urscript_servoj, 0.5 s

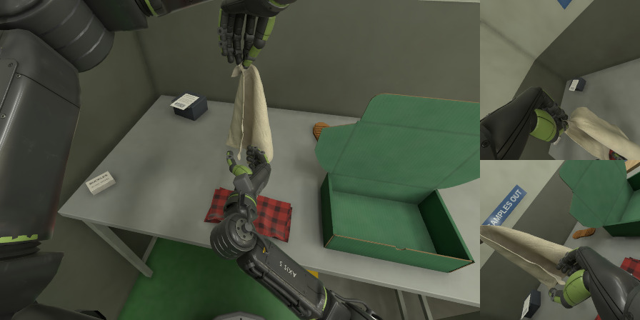R joints 22 -3 -63 110 -52 -81 150, 471 93 218, 80 60 -7, 58 -80 -14, 40, tips 15 20 124, 21 74 125, 4 75 126, -13 75 122, -27 77 109. L joints 119 12 -91 78 69 -116 87, 536 102 424, 3 24 -97, -79 -59 -17, 0, tips 15 -34 123, 21 -47 125, 5 -44 124, -13 -47 122, -28 -49 110. Torso joints 427. Base. Head 12 47. Camera 101 17 596, 67 14 -73, 21 -98 0
servoj([0.3915, -0.0480, -1.1017, 1.9281, -0.9131, -1.4063, 2.6233]) # right
rq_move(150) # right
set_thumb([0.015, 0.020, 0.124]) # right
set_index([0.021, 0.074, 0.125]) # right
set_middle([0.004, 0.075, 0.126]) # right
set_ring([-0.013, 0.075, 0.122]) # right
set_little([-0.027, 0.077, 0.109]) # right
servoj([2.0763, 0.2061, -1.5857, 1.3659, 1.2071, -2.0324, 1.5179]) # left
rq_move(255) # left
set_thumb([0.015, -0.034, 0.123]) # left
set_index([0.021, -0.047, 0.125]) # left
set_middle([0.005, -0.044, 0.124]) # left
set_ring([-0.013, -0.047, 0.122]) # left
set_little([-0.028, -0.049, 0.110]) # left
set_torso([0.427])
set_base([0.000, 0.000, 0.0000])
set_head([0.2086, 0.8164])

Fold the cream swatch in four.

servoj([0.4005, -0.0443, -1.1070, 1.9271, -0.9047, -1.4136, 2.6268]) # right
set_ring([-0.013, 0.074, 0.122]) # right
set_little([-0.027, 0.076, 0.109]) # right
set_thumb([0.018, -0.060, 0.112]) # left
set_index([0.019, -0.032, 0.117]) # left
set_middle([0.005, -0.038, 0.121]) # left
set_little([-0.027, -0.049, 0.110]) # left
set_base([0.000, 0.000, 0.0001])
